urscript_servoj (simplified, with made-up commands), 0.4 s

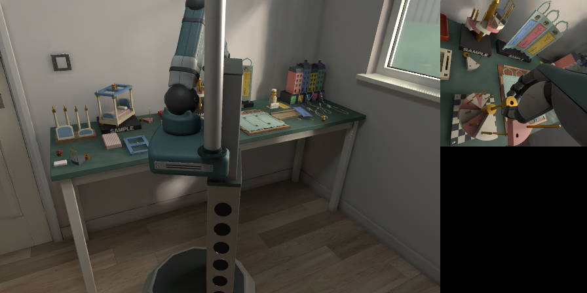R joints 104 25 108 14 -4, -63 -545 1013, -2 8 -100, -19 -98 -7, 18, tips 15 30 125, 21 64 125, 4 63 125. Torso joints 672. Base. Camera -116 994 1479, 4 -89 -45, -100 -5 3
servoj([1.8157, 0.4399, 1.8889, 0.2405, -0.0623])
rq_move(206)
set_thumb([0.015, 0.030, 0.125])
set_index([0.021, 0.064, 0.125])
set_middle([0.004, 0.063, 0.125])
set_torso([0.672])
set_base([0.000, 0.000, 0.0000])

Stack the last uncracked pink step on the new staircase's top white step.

servoj([1.8149, 0.4577, 1.8935, 0.2181, -0.0619])
rq_move(247)
set_thumb([0.015, 0.047, 0.119])
set_index([0.020, 0.057, 0.123])
set_middle([0.005, 0.052, 0.120])
set_base([0.000, 0.000, -0.0002])
